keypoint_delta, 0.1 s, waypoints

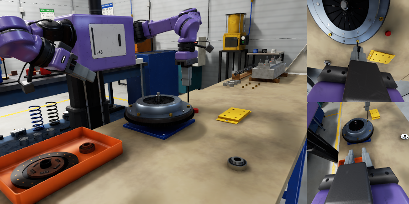R -195 97 636, 53 53 66, 78 0 -62, 26. L 125 179 881, -1 100 0, 59 0 80, 5. Base. Camera 361, -1 28 96, 100 5 0

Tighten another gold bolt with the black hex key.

R501498500498504499499504500 L499509500499499497505499505 B500500500
